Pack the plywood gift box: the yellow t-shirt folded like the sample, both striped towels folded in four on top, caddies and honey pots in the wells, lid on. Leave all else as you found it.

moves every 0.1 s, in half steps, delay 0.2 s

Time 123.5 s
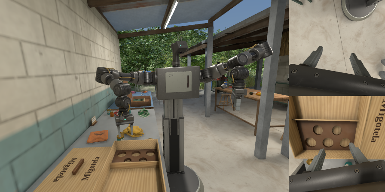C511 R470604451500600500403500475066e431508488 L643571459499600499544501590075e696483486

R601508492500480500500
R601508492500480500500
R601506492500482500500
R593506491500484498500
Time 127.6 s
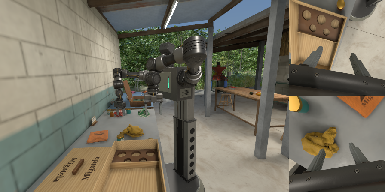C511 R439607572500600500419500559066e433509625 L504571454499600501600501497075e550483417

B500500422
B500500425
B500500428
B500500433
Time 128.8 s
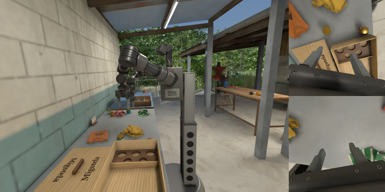C511 R462608639499600500462500592066e484509687 L456571504500600501584501446075e477483448

B500500483
R498500496 L502500496 B500500490
hold
hold
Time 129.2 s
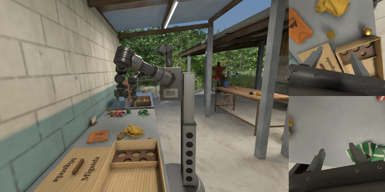C511 R466607644499600500467500594066e491509691 L453571509500600501581501441075e471483453

R500498500
hold
hold
hold
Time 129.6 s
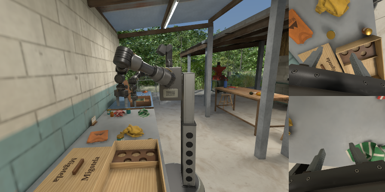C511 R465607644499600500467500594066e491509691 L453571509500600501581501441075e471483453

R499502492500506500500
R498504482500514500500
R495508467500524500500
R494510459500532500500
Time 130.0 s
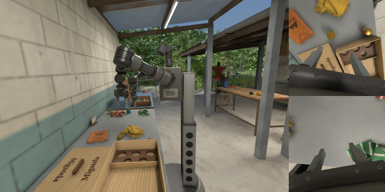C511 R465608643500600500469500595066e490509691 L453571509499600501581501441075e471483453

R494512453500536500500
R494512453500538500500
R494510455500536500500
R494510455500536500500
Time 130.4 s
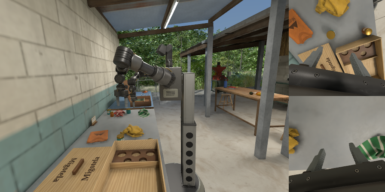C511 R464610634500600500493500600066e484512683 L453571509500600501581501441075e471483453

R494510455500536500500
R494512455500536500500
R494512455500536500500
R494510455500536502500
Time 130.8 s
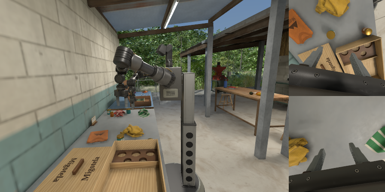C511 R463612626500600500517500598066e480515676 L453571509500600501581501441075e471483453

R494512455500536502500e480510458
R494512455500536500500
R494512453500536500500
R494510453500536500500
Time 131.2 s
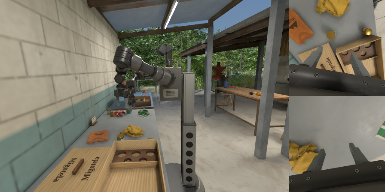C511 R462614617500600500541500591066e476517668 L453571509499600501581501441075e471483453

R492510455500536500500
R494510455500536500500
R494512455500536500500
R494512455500534502500
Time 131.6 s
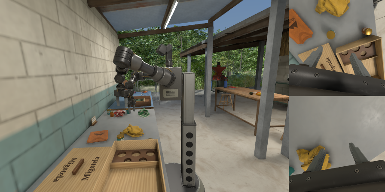C511 R460616608500600501562499579066e473521660 L453571509500600501581501441075e471483453

R494512455500536502500
R494510455500536500500
R494514455500536500500
R494520453500536500496
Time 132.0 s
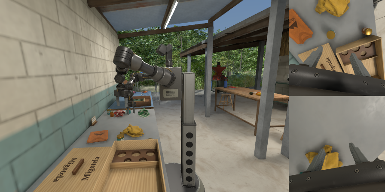C511 R459619599500600501579500562066e471525652 L453571509500600501581501441075e471483453

R495532451500536500500
R493542449498536500493
R494544453500530502500
R496540461500526502500
